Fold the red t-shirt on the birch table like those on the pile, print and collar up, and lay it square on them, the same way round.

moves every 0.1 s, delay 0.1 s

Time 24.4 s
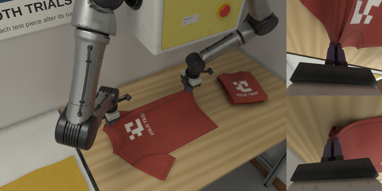C544 R557732499495600509550510414004e627641510 L464732445495599509550510414005e455649368

R498475505502500501500 L496475505503500502500
R496476506503500501500 L496476505503500501500
R497478506503500502500 L497478505503500501500
R497479506503500502500 L497480505503500502500
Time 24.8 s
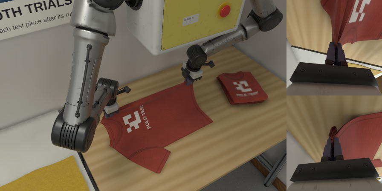C544 R557721501493599512549514414004e630637511 L463721447493599512550514414005e453647365

R498481506503500501500 L497481505
R497483505502500501500 L497482505502500501500
R497485505502500501500 L497485505503500501500
R498488504503500501500 L498488504503500502500
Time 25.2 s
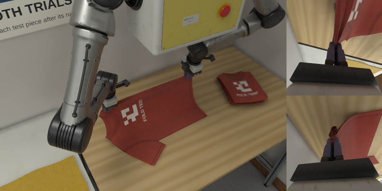C544 R555713503491598516549518415004e632634513 L461713449491598515549518415005e451646364

R499493502502500501500 L498493502
L499497501
hold
hold
